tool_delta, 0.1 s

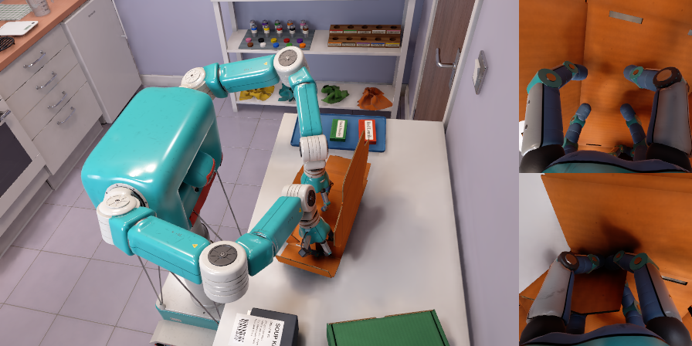R 76 961 633, 29 95 -11, -41 23 88, 4, tips 0 -10 121, 8 0 119, 0 7 119, -6 0 118. L 71 946 803, 2 100 -1, 85 -1 53, 58, tips 0 35 122, 35 0 123, 0 -36 123, -36 0 123. Base. Camera 973, -8 71 70, 99 11 0

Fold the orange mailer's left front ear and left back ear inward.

R503504515499501499496t500512493i487500492m501486491r512504492 L504477469497490500466t500485496i475500492m500525492r522500493 B500500500
